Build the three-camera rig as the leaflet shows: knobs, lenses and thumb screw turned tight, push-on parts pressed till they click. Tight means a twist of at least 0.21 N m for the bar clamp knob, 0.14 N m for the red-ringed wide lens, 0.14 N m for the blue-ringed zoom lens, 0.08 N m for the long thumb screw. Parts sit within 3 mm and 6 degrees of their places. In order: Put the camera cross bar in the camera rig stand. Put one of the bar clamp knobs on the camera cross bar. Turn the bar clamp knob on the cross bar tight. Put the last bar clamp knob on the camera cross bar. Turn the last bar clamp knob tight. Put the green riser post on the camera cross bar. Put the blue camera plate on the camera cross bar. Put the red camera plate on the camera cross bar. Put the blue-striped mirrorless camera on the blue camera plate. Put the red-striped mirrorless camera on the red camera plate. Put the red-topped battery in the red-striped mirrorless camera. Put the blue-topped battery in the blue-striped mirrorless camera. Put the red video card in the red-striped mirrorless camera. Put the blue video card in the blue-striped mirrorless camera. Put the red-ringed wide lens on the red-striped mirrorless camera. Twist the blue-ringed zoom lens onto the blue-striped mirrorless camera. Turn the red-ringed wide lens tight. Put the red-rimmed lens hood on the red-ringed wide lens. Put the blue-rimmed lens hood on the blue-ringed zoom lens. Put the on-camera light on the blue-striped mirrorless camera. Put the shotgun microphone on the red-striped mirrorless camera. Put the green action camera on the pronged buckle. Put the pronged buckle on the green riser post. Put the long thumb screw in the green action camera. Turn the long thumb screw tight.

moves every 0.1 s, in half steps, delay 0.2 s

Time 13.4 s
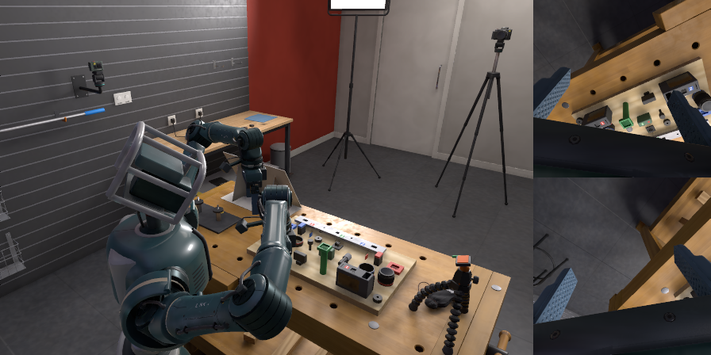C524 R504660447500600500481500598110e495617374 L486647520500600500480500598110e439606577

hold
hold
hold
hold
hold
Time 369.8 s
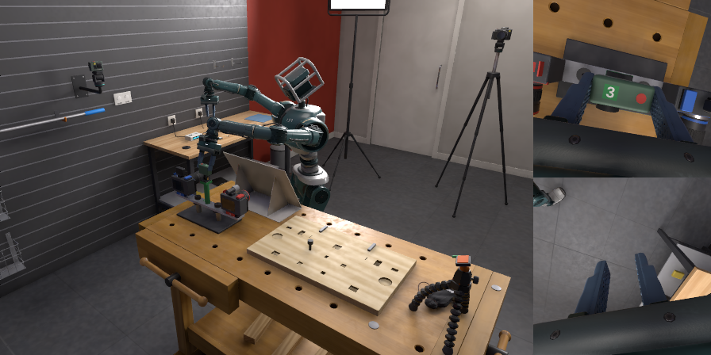C524 R407665863500600501400500509030e472632890 L423679670476591468420500559061e509637673

L500514500
hold
hold
L500506498
L500498498
L500496498
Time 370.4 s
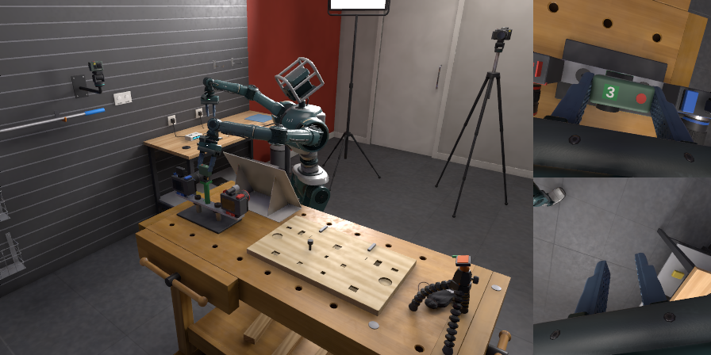C524 R407665863500600500400500509030e472632890 L423680670475591467420499559061e509638672

L502494500
hold
hold
hold
L500508500
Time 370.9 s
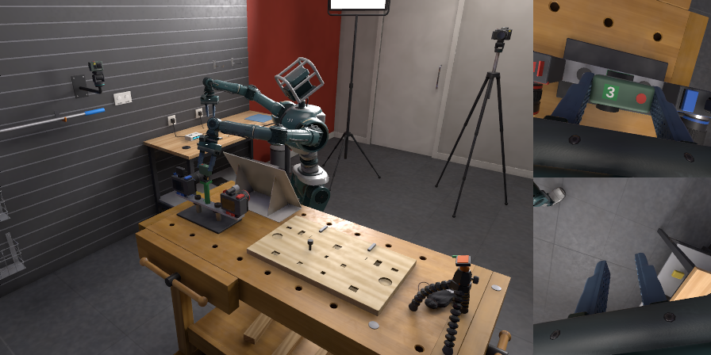C524 R407665863500600501400500509030e472632890 L424679670476591468420500559061e509638672

L500514500
L500514498
hold
L500502500
hold
hold
